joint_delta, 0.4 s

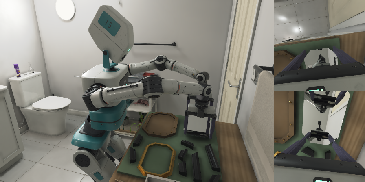R joints 111 13 -124 62 -58 76 -43, 578 -120 52, 0 0 -100, 99 -13 0, 121. L joints 107 4 -125 47 -54 79 -64, 607 95 53, 0 1 -100, 99 -13 0, 121. Torso joints 272. Base. Camera 406 -1039 642, -16 92 -36, 99 17 -1

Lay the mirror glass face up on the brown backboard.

R585573500744491437636499 L604606497803492418642499 B500500500
